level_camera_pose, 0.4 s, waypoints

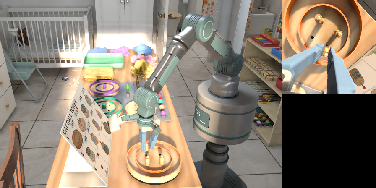R 24 753 914, 0 100 1, -93 0 -38, 16. Base. Camera 823, 0 47 88, 100 -1 0
R506688478500600501407500462016 B500500500

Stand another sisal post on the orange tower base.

R506690478499600500408500462011
